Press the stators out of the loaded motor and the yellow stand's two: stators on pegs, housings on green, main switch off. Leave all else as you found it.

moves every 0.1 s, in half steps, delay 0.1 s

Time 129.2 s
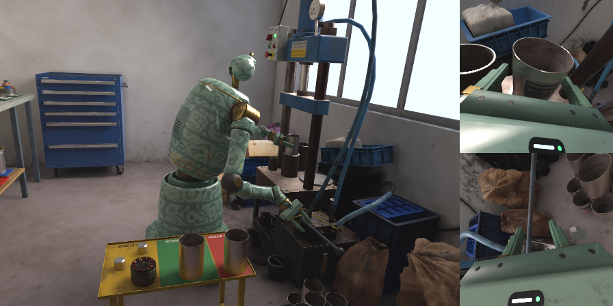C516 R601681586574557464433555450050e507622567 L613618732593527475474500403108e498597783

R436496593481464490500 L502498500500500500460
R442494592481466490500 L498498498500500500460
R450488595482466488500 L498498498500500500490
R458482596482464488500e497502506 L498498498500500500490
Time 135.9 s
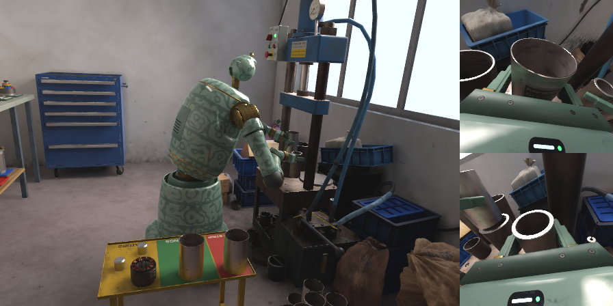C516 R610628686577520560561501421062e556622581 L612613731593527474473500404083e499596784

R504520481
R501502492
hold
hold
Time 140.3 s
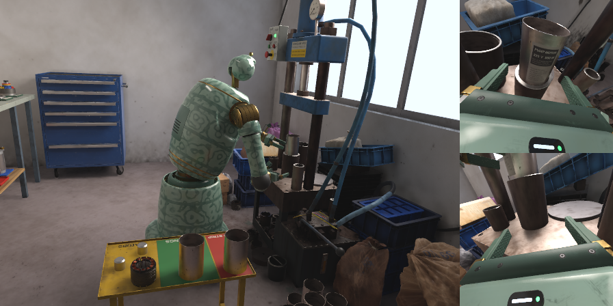C516 R589656708568504573573497432110e544631599 L598625737591529471470500405108e485596787

R565498576484472518500 L506566499502506502500
R553496562488476516500 L502536500502504502500
R538496545491482511500
R519496524495490507500
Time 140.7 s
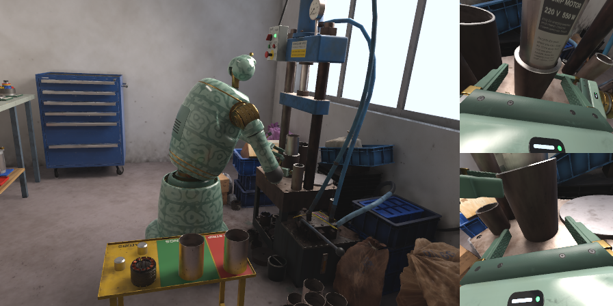C516 R601657722553519583584500446110e560624608 L599637737589531468466500406108e486601783

hold
hold
hold
hold
hold
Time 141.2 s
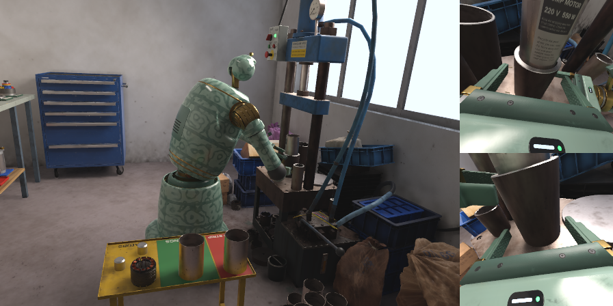C516 R602656724550521584586500449110e564622610 L599637737589531468466500406108e486601784

hold
R500498500 L500500500
hold
R500498500
L500498500
hold
R500498502 L504500497
R508502513 L519504491
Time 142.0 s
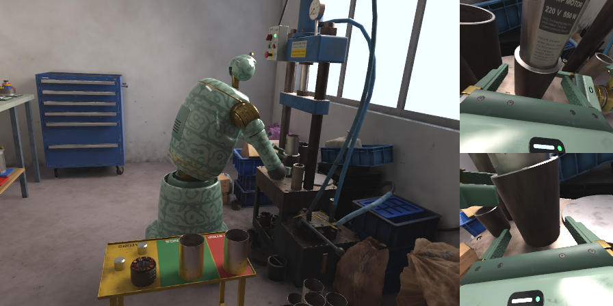C516 R602656724550521584586500449110e564622610 L599637737589531468466500406108e486601784

R515506524 L534512485
R520508532 L546516482
R521508534498500500500 L548516482
R523508535 L546514482500502500500
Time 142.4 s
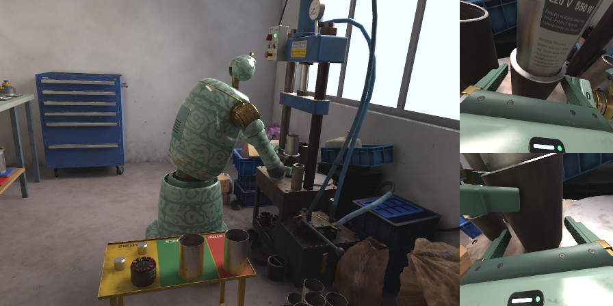C516 R606658729550521584586500449110e564622616 L607640734589531468466500406108e492603781

R523508535 L540514483
R520508532 L523508491
R516508526 L507502495
R508504517
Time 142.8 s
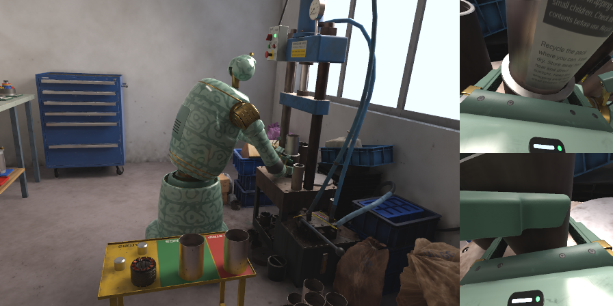C516 R610660736550521584586500449110e563620626 L614643732589531467465500406108e501605777

R503500506498500500460 L498498500500498500460
R500498500498500500460 L498498500500500500460
R500498500500500500460 L498498500500500500490
R498498500500500500490 L498498500500500500490
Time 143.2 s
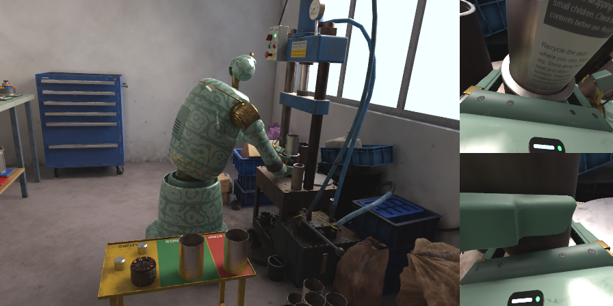C516 R612660738551522583586500448107e563619629 L614642732589531467465500406106e501605777

R498498500500500500490 L498498500500500500490
R498498500500500500490
hold
hold
L498498500500500500500
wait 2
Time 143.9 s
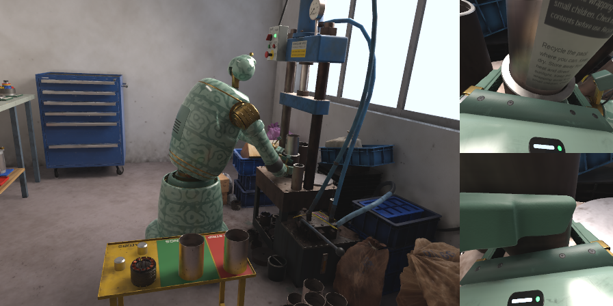C516 R612660738550522583586500448107e563619629 L614642732589531467465500406106e501604777

R490494501 L492496499
R482492498 L482492498
R465492497 L465492497
R451490496 L451490494
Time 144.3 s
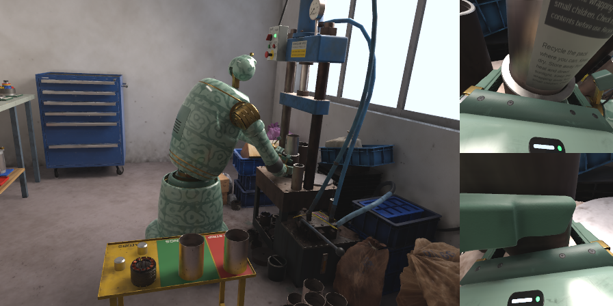C516 R611660738550523583586500448107e563619628 L613642731589532467465500406106e500604777

R443490495 L443490493
R439490494 L438490492
R439490494 L438490490e440510502
R439490494 L436490490
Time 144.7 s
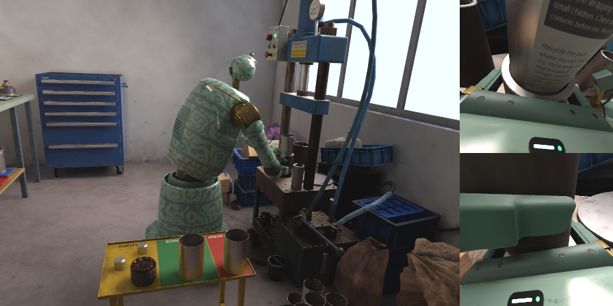C516 R600660736550523583585500448107e560623624 L603643731589533468466500406106e491606779

R439490496 L438488490
R441490496 L440488490
R447490495 L444488491
R455490496 L453488492
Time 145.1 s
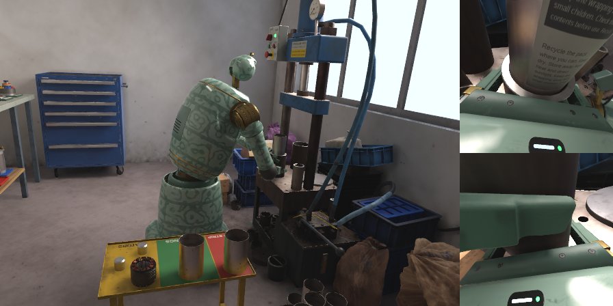C516 R588660735551523583585500448107e554626620 L591643729589533468466500406106e479607779

R480492499 L477490495
R500492502 L500492498498502498500
R506490499500500498500 L510490503492502503500
R506486497498500500500 L513488510483500506500
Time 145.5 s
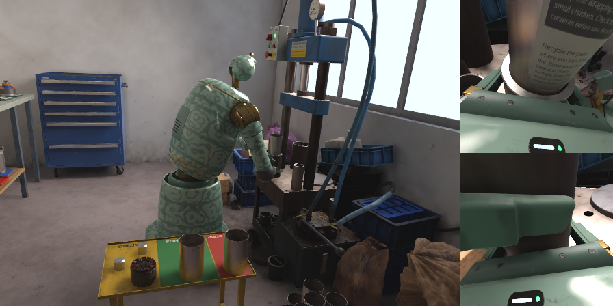C516 R583660734550523583585501448107e551627619 L585643729589533468466500406106e474607779

R504482499494500503500 L515484518475500511500
R504482501492500503500 L515484522474500514500
R504480503491500505500 L517486524472500514500
R504480503490500503500 L517486524470500514500
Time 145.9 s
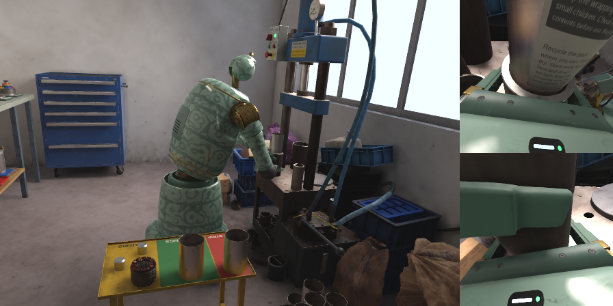C516 R584659735549528582586501448107e554626620 L588642731586535464466488407106e478601783

R504482503492500503500 L515488522474500514500
R504484503494500501510 L513490519479500511500
R504488503496500501500 L508492511487498506500
R502492500
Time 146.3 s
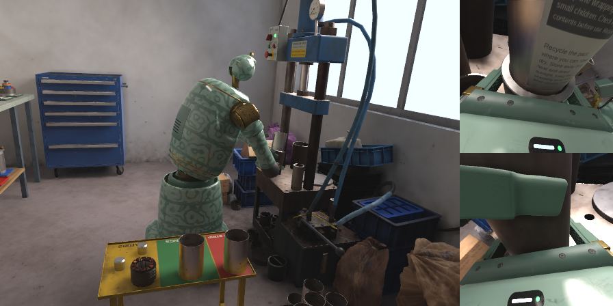C516 R585656737548536580585501448110e558623623 L591640736583537458467471410106e484593788

R491514481496500501500
R476526459494500501500
R461536435492500503500
R451542422493500505460
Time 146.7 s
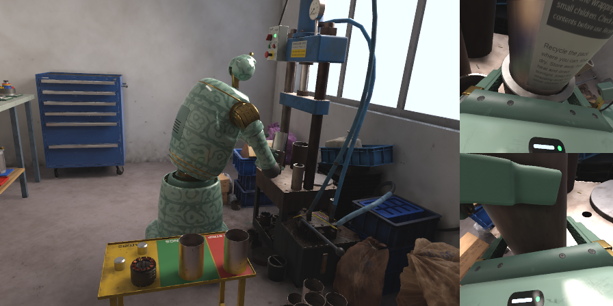C516 R582660732548539579585500448110e557626616 L591640736583536458468470410106e483594788

R457536433495500505460
R471532447494500503464
R487516476
R495504491
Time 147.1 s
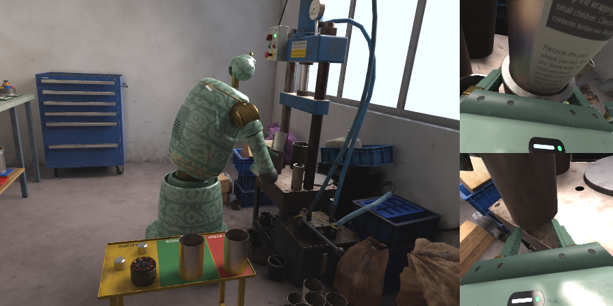C516 R574666720546543577586500448060e554628607 L591640736584537459468472410106e483594788

hold
hold
hold
R504498514 L503490504486500504500
R510498527 L505488507483500506500
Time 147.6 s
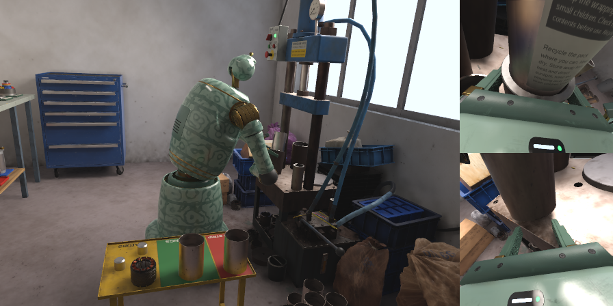C516 R574667718546544577586500448060e553628606 L591640736584536459468471410106e483594788

R514498528 L505488507485500506500
R513496522 L502488500
R510492515 L497486492496500501500
R506486511 L492484487501500496500
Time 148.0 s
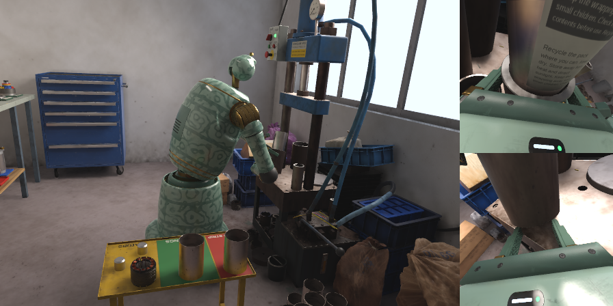C516 R577667724546544577586500448060e555627612 L592640738582537457469467411106e485592789

R503482506 L487476476509500491500
R501474504 L481468466518502484500
R503464504 L477458461522502481500
R501458506 L475452461524504481500
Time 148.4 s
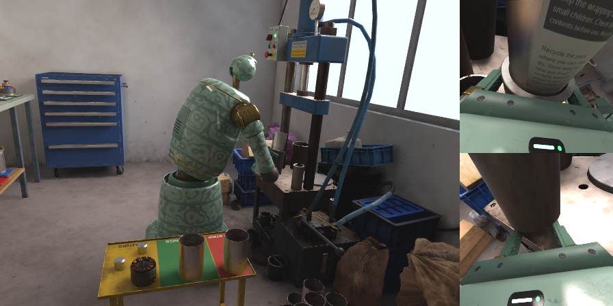C516 R577668724546546576585500448060e555627612 L590639735585537462469477408106e481596787

R501454506 L475450461522504481500
R503448506 L477448465520506483500e485510494
R503434508 L482440474513506488500
R505420507 L490430483
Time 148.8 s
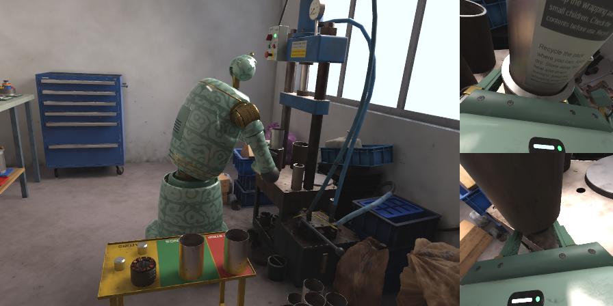C516 R577665723546547576585500448060e556627611 L587632729589533468467498406106e477600784

R505404509 L492416489
R511400509 L498412488
R531412508 L518424485497504496500
R555432505 L544446484
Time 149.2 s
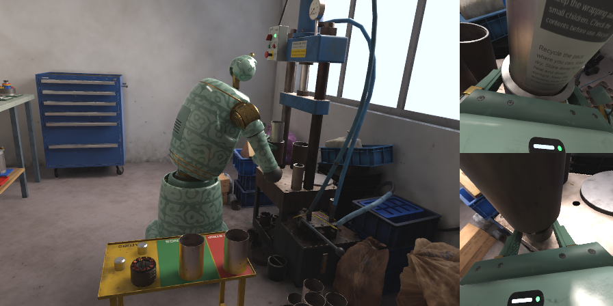C516 R577652723546547575585499448061e559625610 L587619729589533469467501406106e479594788

R575452502 L562468484
R579462502 L566478483
R579468502 L566482481
R575470502 L562486482
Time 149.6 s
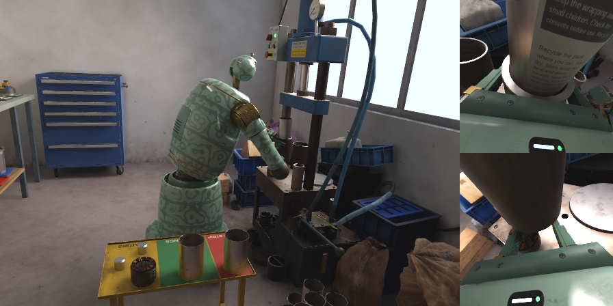C516 R592648722546547575586500448061e570618608 L602615728589532468466500406106e495594786

R561488502 L548504484
R541508503 L528524484
R519526506 L506540487
R505530507 L494544489
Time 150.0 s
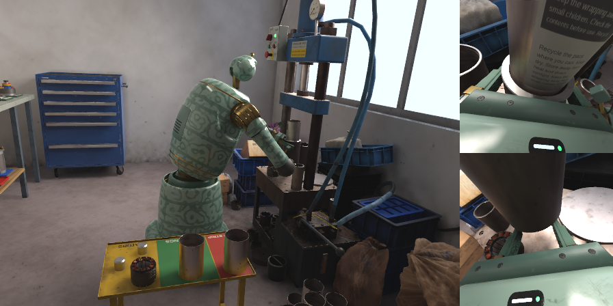C516 R603652721545547576586500449061e573616608 L613619727589532467466500406106e502596783

R499526508 L487540490
R501520508 L491534491496500501500
R501506508 L496524499489502506500
R501494510 L503518508479502513500
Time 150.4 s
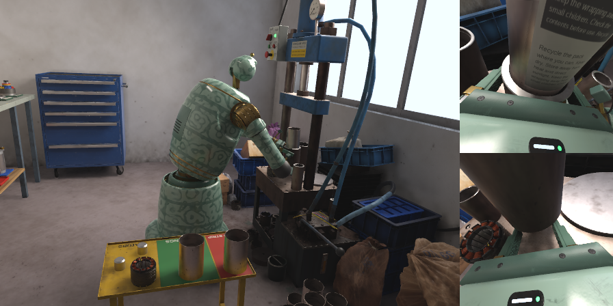C516 R604665721545547576586500449061e568620611 L614632727589532467466499406106e501602779

R504480512 L506510515474500516500
R504478514 L506508515474500516500
R504478514 L506506513478500513500
R504480512 L506500511481500509500
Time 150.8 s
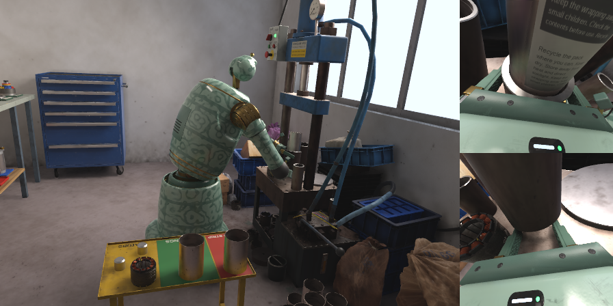C516 R603668721545547576586500449061e567621612 L617639732585536461467478408106e507595782

R501484504 L501494506488500504500
R495492495 L498494500
R487494481 L498494498
R479492466 L498494498498500498500
